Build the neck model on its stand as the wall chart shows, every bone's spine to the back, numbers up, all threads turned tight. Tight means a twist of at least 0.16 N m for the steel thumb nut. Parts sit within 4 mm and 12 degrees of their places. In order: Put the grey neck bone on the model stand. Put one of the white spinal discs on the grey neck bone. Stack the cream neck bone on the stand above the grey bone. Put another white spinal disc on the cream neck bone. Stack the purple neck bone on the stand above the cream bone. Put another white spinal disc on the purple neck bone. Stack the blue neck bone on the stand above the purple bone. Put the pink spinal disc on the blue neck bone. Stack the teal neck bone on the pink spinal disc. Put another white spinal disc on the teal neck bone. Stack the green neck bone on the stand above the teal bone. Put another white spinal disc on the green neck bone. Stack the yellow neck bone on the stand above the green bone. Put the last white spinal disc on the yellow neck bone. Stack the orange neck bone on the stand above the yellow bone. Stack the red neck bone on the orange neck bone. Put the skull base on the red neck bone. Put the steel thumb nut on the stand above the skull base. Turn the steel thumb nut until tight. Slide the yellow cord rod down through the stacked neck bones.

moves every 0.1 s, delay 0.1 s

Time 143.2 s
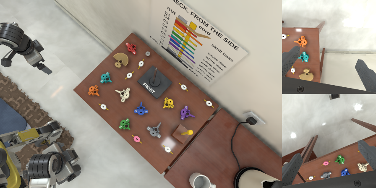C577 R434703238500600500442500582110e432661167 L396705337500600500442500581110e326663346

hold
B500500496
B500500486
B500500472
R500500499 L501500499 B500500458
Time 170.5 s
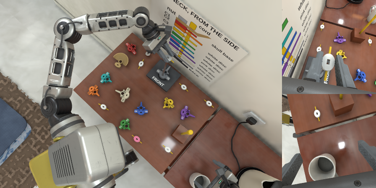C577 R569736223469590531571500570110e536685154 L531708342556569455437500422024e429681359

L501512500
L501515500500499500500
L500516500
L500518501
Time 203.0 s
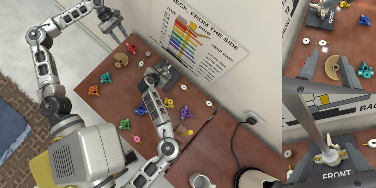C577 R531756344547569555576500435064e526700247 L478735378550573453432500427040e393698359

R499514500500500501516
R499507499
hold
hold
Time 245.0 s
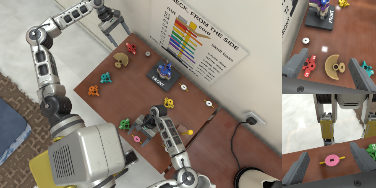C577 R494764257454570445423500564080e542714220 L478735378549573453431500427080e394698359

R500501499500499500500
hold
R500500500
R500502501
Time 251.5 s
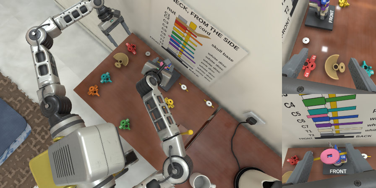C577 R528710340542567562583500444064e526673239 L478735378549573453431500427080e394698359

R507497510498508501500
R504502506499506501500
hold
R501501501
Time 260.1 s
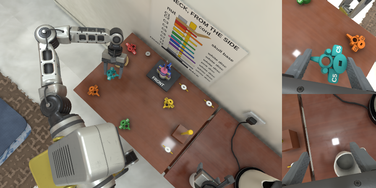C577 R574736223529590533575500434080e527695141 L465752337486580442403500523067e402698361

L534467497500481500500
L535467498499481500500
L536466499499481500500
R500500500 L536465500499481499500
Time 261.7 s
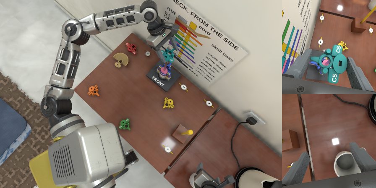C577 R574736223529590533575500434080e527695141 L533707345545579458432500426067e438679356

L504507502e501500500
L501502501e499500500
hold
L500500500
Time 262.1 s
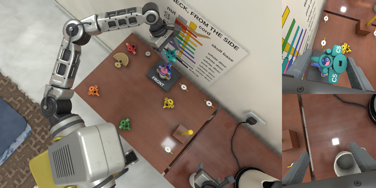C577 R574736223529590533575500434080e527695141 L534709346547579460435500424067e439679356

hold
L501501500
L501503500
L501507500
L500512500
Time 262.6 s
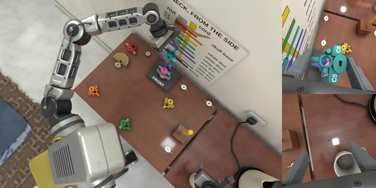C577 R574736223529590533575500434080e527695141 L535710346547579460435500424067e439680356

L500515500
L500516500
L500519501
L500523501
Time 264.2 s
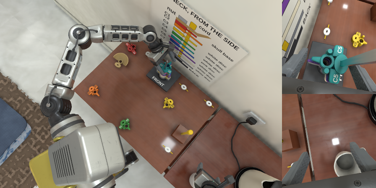C577 R574736223529590533575500434080e527695141 L535745346547579460435500424082e438694359

hold
hold
hold
R504501511499500501494 L494492506
R509502523498499501500e519487523 L487483511
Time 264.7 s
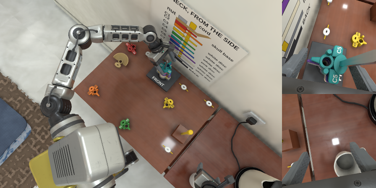C577 R574736224529590533575500434079e528694142 L535745346547579460435500424082e437694360

R511502533497498502500 L481478516
R513502538497499502500 L476478518499501500500
R513504544497500502500 L467484520498501499500
R513504548498500502500 L460493521498501498500
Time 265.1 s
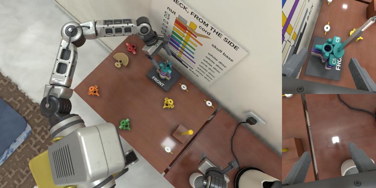C577 R579737239525592529576500435074e539688159 L525736353547578459435500424082e426692362

R511504550498501502500 L456499522498502498500
R509505550499503501500e516492552 L456501522498502498500e463505500
R506507551500504500500e511494551 L457501523498502498500e465504499
R502508551500504500500 L457498525498502498500e470505498
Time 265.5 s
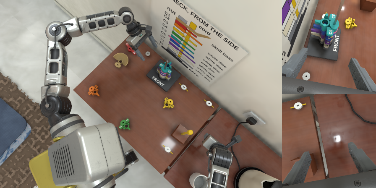C577 R583739258523594526575500434074e545685176 L508735361549576457434500425082e413694362

R497509551500505499500 L458499524
R493510551501506498500 L460500522499501499500
R489511549502506498500 L465501519
R486513548503505498500 L470501516
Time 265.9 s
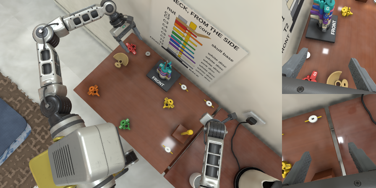C577 R581744283526593524569499427074e547686203 L488734373550573454432501427082e398697360

R484514547503504497500 L476501512
R481515546503503497500 L482501509
R480516546503501497500 L490501505
R481518545503499496500
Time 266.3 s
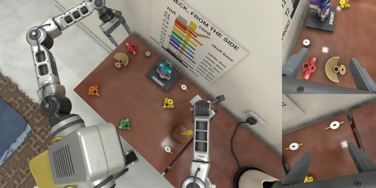C577 R574750304531591526565500424074e543690221 L478735377550573454432501427082e393698359

R481518544503498496500
R481519541503497497500
R483519535503496497500
R486518528503496497500
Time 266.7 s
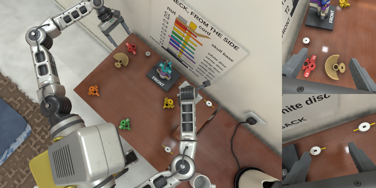C577 R565758322534589531567500426074e535697236 L478735377550573454432500427082e393698359

R490517520502496498500
R494515513501497498500
R498509506501498499500
hold
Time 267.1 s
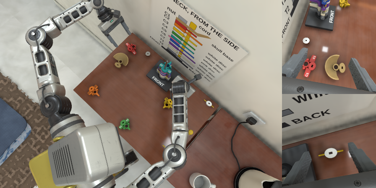C577 R561765330535587535571499429074e531702241 L478735377550573454432500427082e393698359

hold
R499500500
R500502500
R501512500
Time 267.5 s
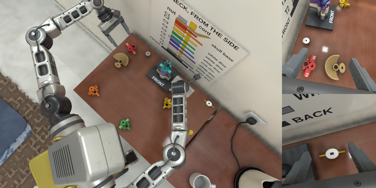C577 R561765330535587535571500430074e531702241 L478735377550573454432500427082e393698359

R501523501
R501525501
R500521500
R500515500
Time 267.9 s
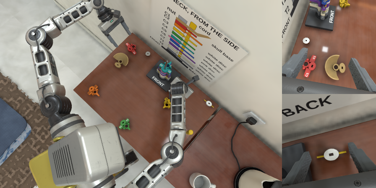C577 R562773330535587535571500430074e530707242 L478735377550573454432500427082e393698359

R500510500
hold
hold
R500500500500500500477
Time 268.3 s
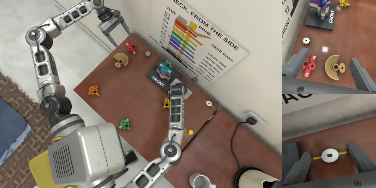C577 R562778330535587535571500430074e529709243 L478735377550573454432500427082e393698359

hold
hold
hold
R499499500
R500491500
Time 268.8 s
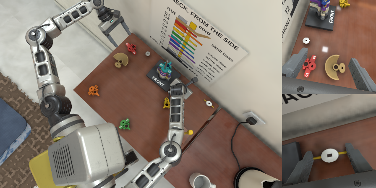C577 R562778330535587535571500430064e529709243 L478735377550573454432500427082e393698359

R501481500
R500474499498498502500
R498470496495496504500
R495466490492493507500
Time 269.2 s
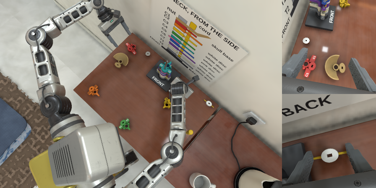C577 R561769330533588534573500431064e531704242 L478735377550573454432500427082e393698359

R490466485491489509500
R479474482490487508500
R469484480490486507500e507482489
R464492482492484505500
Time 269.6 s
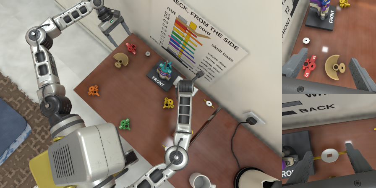C577 R557757324519594527581500442064e533698239 L478735377550573454432500427082e393698359

R465498485494482504500
R467502487495482502500
R470503488496482501500
R473503489498481501500
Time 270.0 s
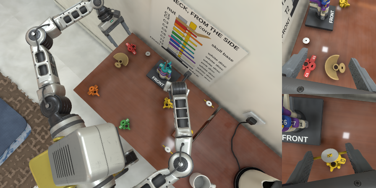C577 R541756317508597521594500465064e536693234 L478735377550573454432500427082e393698359

R476504489499481501500
R479504489500482501500
R480504490501482501500
R481504490502481500500
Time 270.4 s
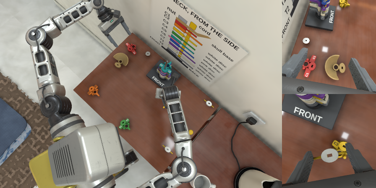C577 R531757312502598521600500492064e539693230 L478735377550573454432500427082e393698359

R482504491502481500500
R484503491502482501500
R485503490502482501500
R485503490502481501500
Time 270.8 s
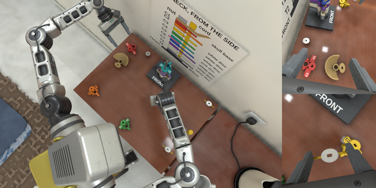C577 R522759308494597523597500524064e542695225 L478735377550573454432500427082e393698359

R486503490503481501500
R487503490503482501500
R487504490502482502500
R487503491502482502500
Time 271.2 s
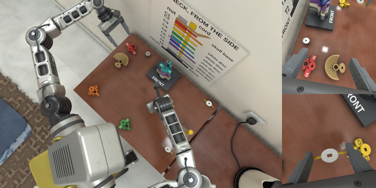C577 R516760303486596525586500550064e544698221 L478735377550573454432500427082e393698359

R489503490503482502500
R489503490503482503500
R488503490502481503500
R489503490502481503500
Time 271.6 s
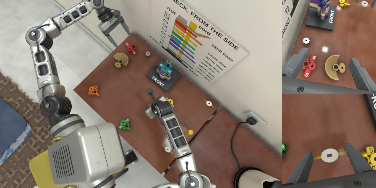C577 R512761299477595524572500570064e545701218 L478735377550573454432500427082e393698359

R489504490502482503500
R490504490502482503500
R490503490502482504500
R491503490502482504500
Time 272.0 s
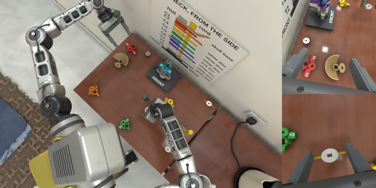C577 R506763294466592518546500589064e545706216 L478735377550573454432500427082e393698359

R491504489501482504500
R491505489501482504500
R491505490501482504500
R492504491501483504500
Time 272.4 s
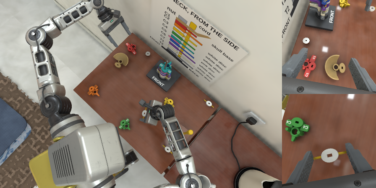C577 R502765290456590509520500598064e545710216 L478735377550573454432500427082e393698359

R493505492500484503500
R495505493500486503500
R496505494500489502500
R498504496500492502500
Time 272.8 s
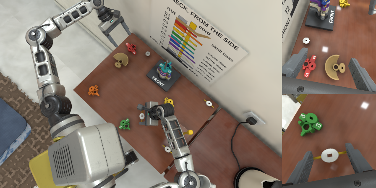C577 R500767287452588500499500600064e544712217 L478735377550573454432500427082e393698359

R499503498500495501500
hold
R500501500500499500500
hold
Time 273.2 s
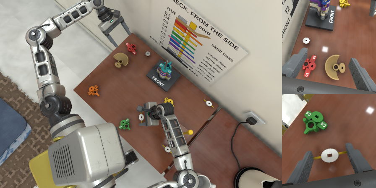C577 R499768285450587496491500600064e543714218 L478735377550573454432500427082e393698359

hold
R500506501e500499500
R501513501
R501518500
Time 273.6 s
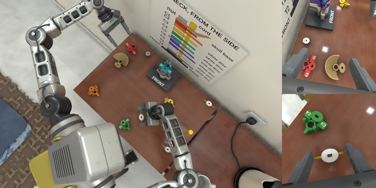C577 R499769286450587495491500600064e543714218 L478735377550573454432500427082e393698359

R500519500
R499515500
R500510500500500500510
R500506500
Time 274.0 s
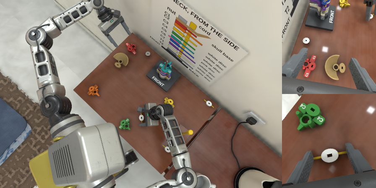C577 R499776286450587495490500600064e542717219 L478735377550573454432500427082e393698359

hold
hold
hold
hold
R500488500 L503503488500503500460
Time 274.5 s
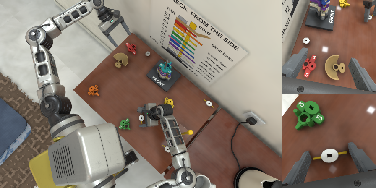C577 R499778286450586495490500600074e542718219 L478735377550573454432500427082e393698359

R500475499 L506507475500506500460
R502467497500503499500 L508510464500509501463
R504466493500507500500 L509511458501510501500
R508470482500511500500 L511513453501511501500
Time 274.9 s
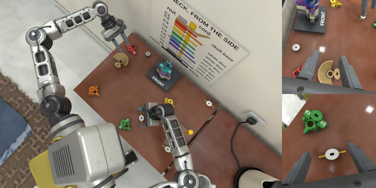C577 R500765284450587498496500600074e545711215 L482739363543574449423500436040e393699359

R513476471500515500500 L511515450501511500500
R517480465500518500500 L512516448500511500500e511498502
R518482463499518501500 L512516448500512501500e516496504
R520482463500517501500 L512515449501512501500
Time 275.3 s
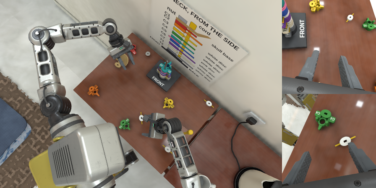C577 R506756272452587509518499598074e548707200 L486745344535575443415500448040e396699360

R521483463500517501500 L512516450501511500500
R523482464500518502500e490490443 L512515449501511500500
R526482465500518503500e486489447 L512515449501511500500
R531482469501517503500 L512514449501511500500e538500502
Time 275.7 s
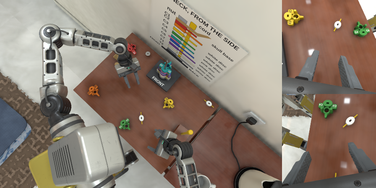C577 R517748254454585524547500588074e545702169 L493753318522576439406500466040e410699362

R534482472502517503500 L512512449501510500500e541498500
R537484475502517503500 L512511450501510500500
R539488477502517503500 L511512452502510500500
R541490479503517503500 L511512458502508500500
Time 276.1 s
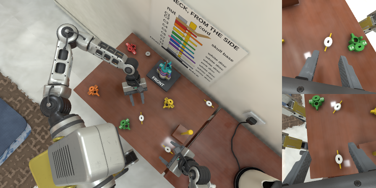C577 R531741244458583537566500575074e538700155 L497758299513577438402500479040e424698362

R541491480503517503500 L509512464501507500500
R541493481503517503500 L506514475501506500500
R540494481504517503500 L503514485501504500500
R539494482504517502500 L501509493500502500500e509501496
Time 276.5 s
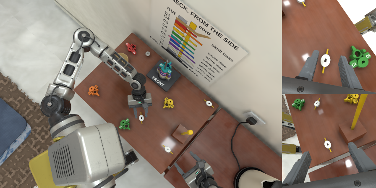C577 R549737235465578551583500556074e532701146 L501763285507579439401500489040e440700359

R537495483503516502500
R532496485503514501500 L501500500
R527497487503512501500
R521498490502510501500
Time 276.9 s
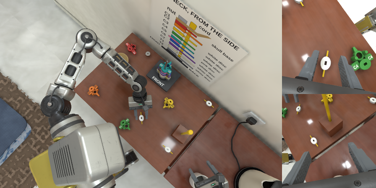C577 R564735228476575562593500536074e529701142 L501765284506579439400500490040e442700358

R516498493501507500500
R509499497501504500500
hold
R500500500
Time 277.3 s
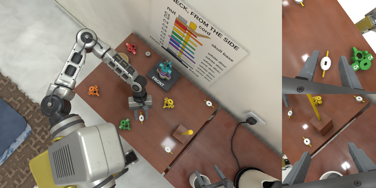C577 R570735226481573566596500527074e528701141 L501765284506579439400500490040e442700358

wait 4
R499500500
hold
hold
hold
L499512500
L499523500
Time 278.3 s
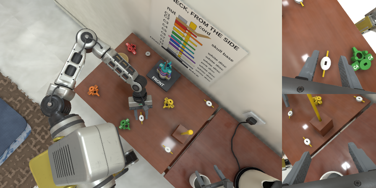C577 R570735226481573566596500527074e527701141 L501765284506579439400500490040e442700358

L500526500
L500521500
L500515500
L500510500
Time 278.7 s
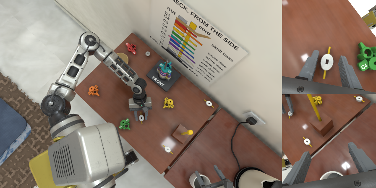C577 R570735226481573566596500527074e527701141 L501776284506579439400500490040e443705358

L500505500
hold
hold
L500500500500500500471
hold
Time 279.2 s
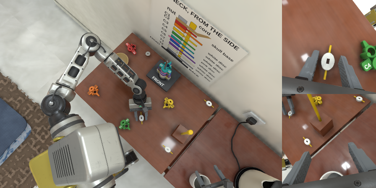C577 R570735226481573566596500527074e527701141 L501777284506579439400500490040e444707357

hold
hold
L500498500
L500491500
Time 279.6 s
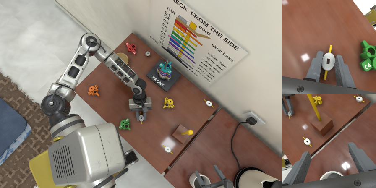C577 R570735226481573566596500527074e527701141 L501777284506579439400500490024e444707357

L501482501
L502473502500498500500e495483503
L504466506500496500500
L508461513500494500500
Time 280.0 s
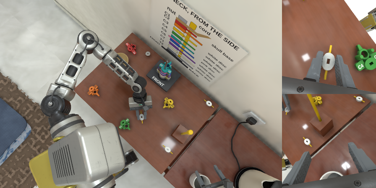C577 R570735226481573566596500527074e527701141 L502768285507579439401500488024e443703358

L513459521499492500500
L516458526499491500500
L518458528499490500500
L519459529500489500500e489481501
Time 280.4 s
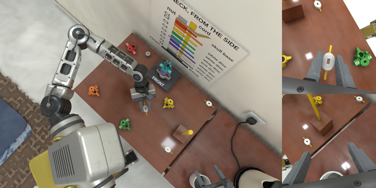C577 R570735226481573566596500527074e527701141 L508748296516578440403500474024e435694360

L520460530500488500500
L520459530500487500500
L520459530500487500500
L520460531500487500500
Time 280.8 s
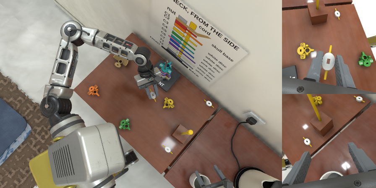C577 R570735226481573566596500527074e527701141 L516732308526578443409500458024e433688360

L520461531500487500500
L520462533501486500500
L520464535501486500500e504482494
L517470537500487501500
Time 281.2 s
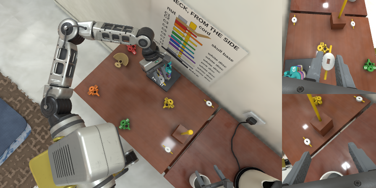C577 R570735226481573566596500527074e527701141 L524715322537578450420500441024e433683359

L515477537500488500500
L512488534501489500500
L508496529501491500500
L505504520500493500500
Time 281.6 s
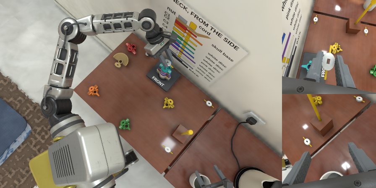C577 R570735226481573566596500527074e527701141 L530706339545579458432500427024e435678357

L503509512500495500500
L501507505
hold
L500500500
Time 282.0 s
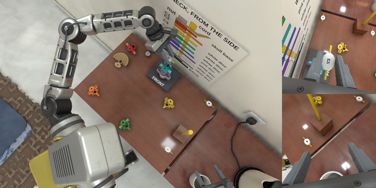C577 R570735226481573566596500527074e527701141 L531709342547579460435500424024e435679357

hold
L500501500
L500506500
L501511500
L501514500
L500515500
